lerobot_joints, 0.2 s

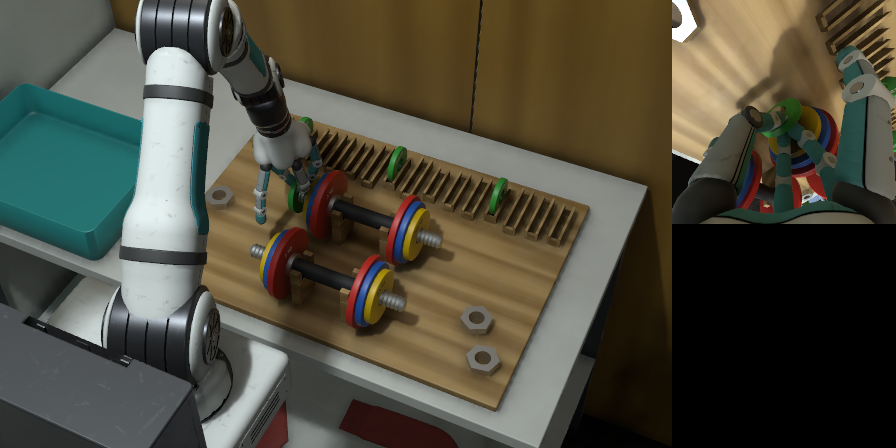R joints -18 39 104 -20 31 124, 608 131 112, 18 -13 -98, -1 -99 13, 6, tips 0 -12 146, 89 -29 145, 6 9 146, -7 9 146, -89 -29 145. Torso joints 737. Base. Camera -482 -537 1354, 60 33 -73, 45 -89 -3
{"j1.pos": -17.9, "j2.pos": 38.5, "j3.pos": 104.0, "j4.pos": -19.8, "j5.pos": 31.3, "j6.pos": 124.0, "grip.pos": 4, "thumb_x.pos": 0.0, "thumb_y.pos": -11.7, "thumb_z.pos": 145.6, "index_x.pos": 89.1, "index_y.pos": -28.9, "index_z.pos": 144.7, "middle_x.pos": 5.8, "middle_y.pos": 9.2, "middle_z.pos": 145.9, "ring_x.pos": -6.8, "ring_y.pos": 8.8, "ring_z.pos": 146.1, "little_x.pos": -89.3, "little_y.pos": -28.9, "little_z.pos": 145.3, "t1.pos": 737.0, "forward.pos": 0.0, "left.pos": 0.0, "turn_left.pos": 0.0}

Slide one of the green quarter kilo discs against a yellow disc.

{"j1.pos": -17.8, "j2.pos": 38.6, "j3.pos": 104.0, "j4.pos": -19.8, "j5.pos": 31.1, "j6.pos": 124.0, "grip.pos": 0, "thumb_x.pos": 0.0, "thumb_y.pos": -4.2, "thumb_z.pos": 141.1, "index_x.pos": 89.2, "index_y.pos": -28.9, "index_z.pos": 144.7, "middle_x.pos": 2.8, "middle_y.pos": 3.2, "middle_z.pos": 141.9, "ring_x.pos": -3.8, "ring_y.pos": 2.3, "ring_z.pos": 142.1, "little_x.pos": -89.2, "little_y.pos": -28.9, "little_z.pos": 145.4, "t1.pos": 737.1, "forward.pos": 0.0, "left.pos": 0.0, "turn_left.pos": 0.0}
